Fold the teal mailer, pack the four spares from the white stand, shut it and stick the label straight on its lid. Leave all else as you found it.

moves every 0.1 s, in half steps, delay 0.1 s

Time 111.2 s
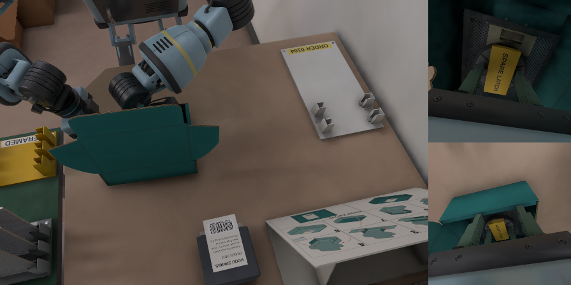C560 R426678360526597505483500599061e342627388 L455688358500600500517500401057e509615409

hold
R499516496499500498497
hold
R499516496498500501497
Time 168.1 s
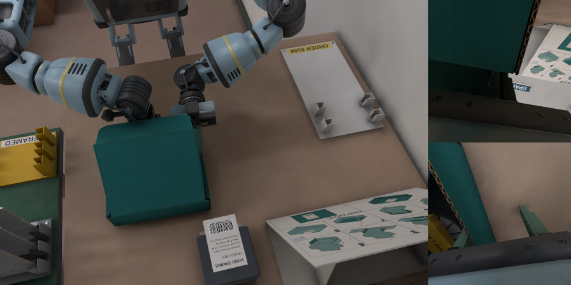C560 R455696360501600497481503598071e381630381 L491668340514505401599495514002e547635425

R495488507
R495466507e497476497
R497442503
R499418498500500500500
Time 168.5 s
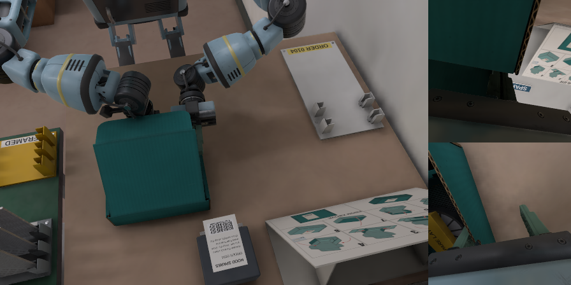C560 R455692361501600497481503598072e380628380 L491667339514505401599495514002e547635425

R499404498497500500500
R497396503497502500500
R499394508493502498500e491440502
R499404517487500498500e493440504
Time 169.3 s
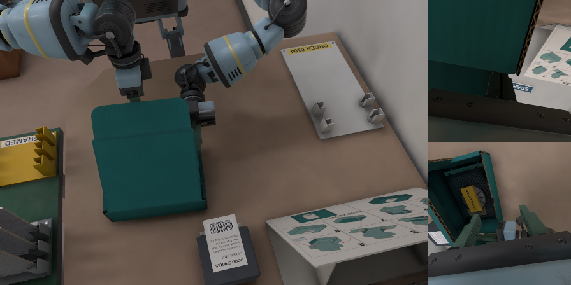C560 R455652365504598482482519597072e377606381 L490668340511504401599495511002e548635426

R525442434492500499500e531472508
R526470411e542488506
R525488407
R516498439499500498500
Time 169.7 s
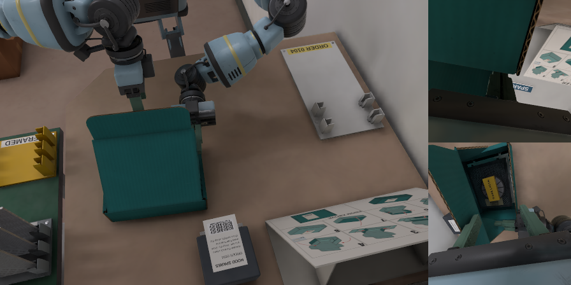C560 R460641350504597477482523596071e384600383 L491668340512504401599495511002e548635426

R507500475
hold
R502500496
R502500496497498500500
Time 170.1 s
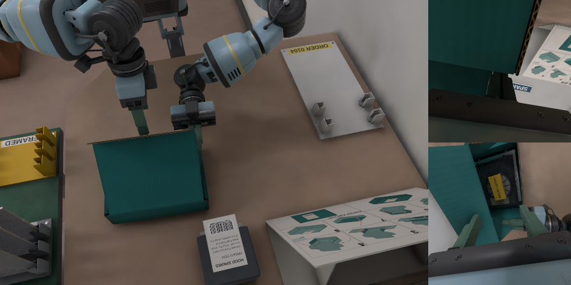C560 R462642346504597477483523596071e388600383 L491667340513505401599495513002e548635426

R500496497
R502472499497500500500
R501448502
R500434503499502498500
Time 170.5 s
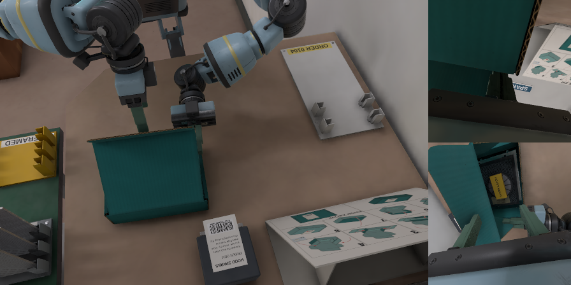C560 R462638345504597477482524596071e388599383 L491668340513505401599495512002e548635426

R497436500
R501448486
R505466475
R504482480498502501500
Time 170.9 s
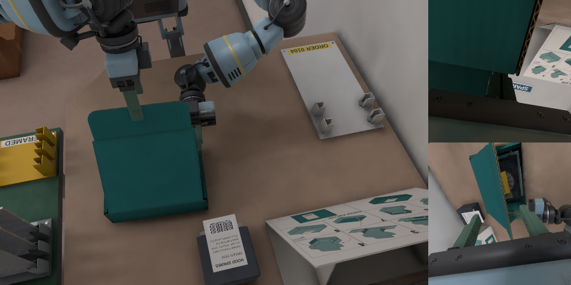C560 R462626344505597477483524596072e391593386 L491668340512504401599495512002e548635426

R502494493
R499500498500500500500
hold
hold
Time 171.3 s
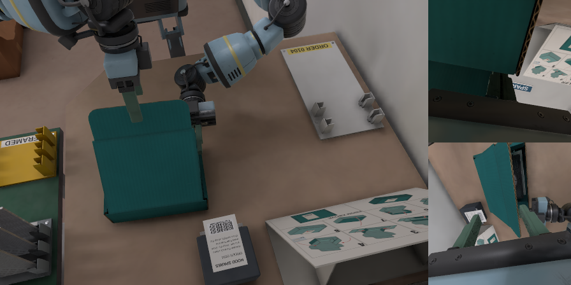C560 R462624342504597476484524596072e394592386 L491668340512504401599495512002e548635426

R500502494500500500484
R501504489500502500500
R503506485
R501508486
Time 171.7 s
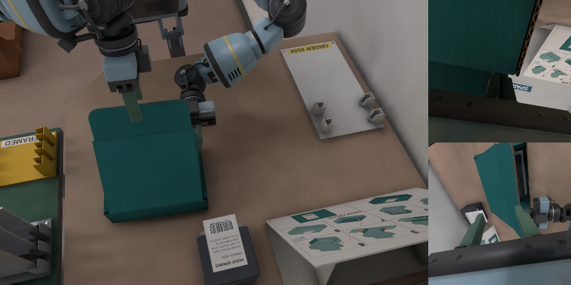C560 R462625340504597476485524596056e394593386 L491668340512504401599495512002e548635426

R501520492
R500534503e489510494
R499544517
R495548528
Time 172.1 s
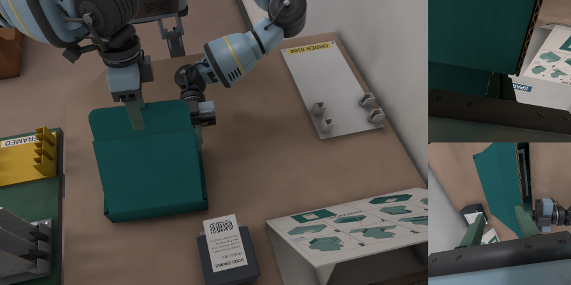C560 R463630339504597476484524596056e394595386 L491668340512504401599495512002e548635426

R495554531
R494556527
R497560515
R500560503
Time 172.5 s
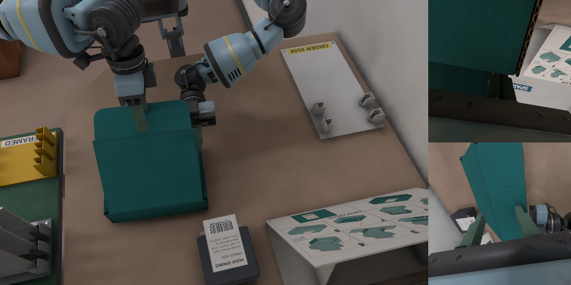C560 R462641345504597476485524596055e388600383 L491668340512504401599495512002e548636426

R503558485e503526495
R504550470503502500500e511520498
R504540465513502502500
R505532466525500505500
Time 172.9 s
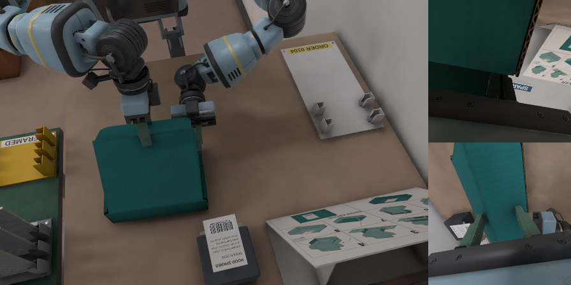C560 R462652342503598478485522596056e388605382 L491668340512504401599495512002e548636426

R504526470531500505500
R503520476530500504500
R503516485523500502500
R501510492511500501500
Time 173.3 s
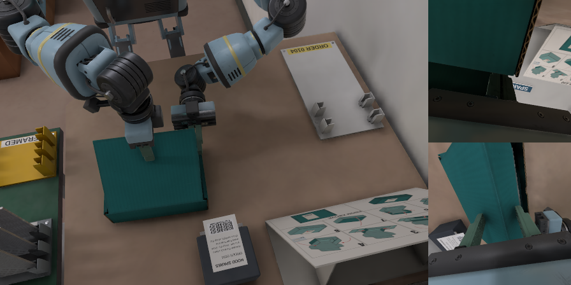C560 R463656337500600500485500599056e401609384 L491668340512504401599495512002e548635426

hold
hold
hold
hold
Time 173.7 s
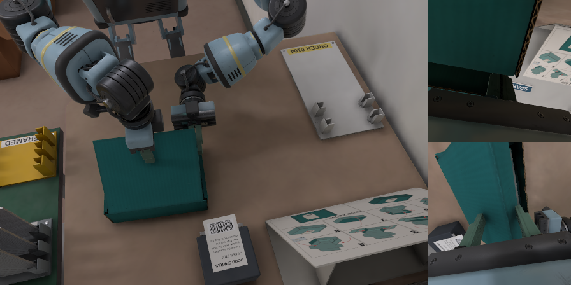C560 R463657337500600503485497599056e405610386 L491668340512504401599495512002e548636426

L498498501502502499516
hold
hold
hold
L501500510
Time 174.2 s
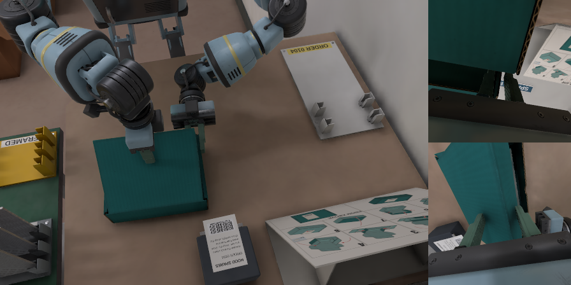C560 R463657337500600502485498599056e405610386 L490668340511504401599495511018e548635426

L499500535
L498498555e516500512
L497498564e516500512
L514494556e526496520
